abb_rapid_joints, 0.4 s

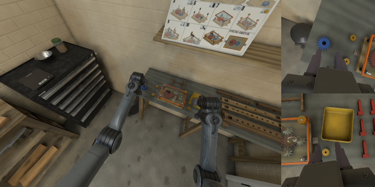R joints 12 10 12 108 -7 -92 14, 559 -406 99, 48 -23 -85, -33 -94 7, 35. L joints 47 -17 -11 53 -1 -73 5, 727 -27 100, 45 -22 -87, -29 -95 9, 35. Torso joints 666. Base. Head 0 56. Camera 231 0 708, 56 0 -83, 0 -100 0
T_ROB_R: MoveAbsJ [12.5,10.1,11.8,108.3,-7.4,-91.5,13.8], vmax, fine, tool0;
T_ROB_R: g_MoveTo 35.0;
T_ROB_L: MoveAbsJ [47.1,-17.0,-11.5,53.4,-1.0,-72.8,4.7], vmax, fine, tool0;
T_ROB_L: g_MoveTo 34.7;
Set_torso [666.4];
Set_base [0.0,0.0,0.0];
Set_head [-0.1,56.0];

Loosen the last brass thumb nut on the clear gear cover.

T_ROB_R: MoveAbsJ [21.7,12.1,4.7,98.3,12.7,-98.1,44.8], vmax, fine, tool0;
